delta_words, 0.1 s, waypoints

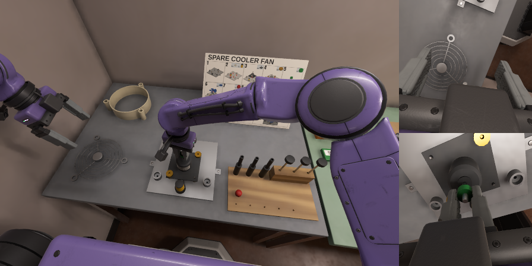R -61 562 314, 1 100 0, 95 -1 -30, 20. L -348 408 308, 38 93 1, 3 -1 -100, 94. Base. Head 8 54. Camera 681, 0 81 59, 100 0 0

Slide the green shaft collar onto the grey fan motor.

R down 9 ccw 1 close 8 L right 0 ccw 1 E499500
